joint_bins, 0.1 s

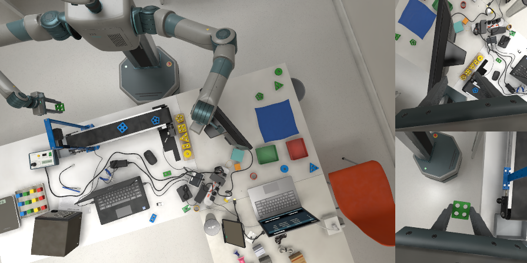R joints 103 86 -116 123 -86 73 116, 410 -439 119, -3 19 -98, 99 15 0, 52. L joints 128 53 -108 79 -71 107 -98, 604 457 459, 1 0 -100, 84 -55 0, 84. Torso joints 670. Base. Camera 731 437 1462, -9 0 -100, 6 100 -1

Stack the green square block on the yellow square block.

128 128 128 128 128 128 128 83 128 128 128 128 128 128 128 168 128 122 145 129
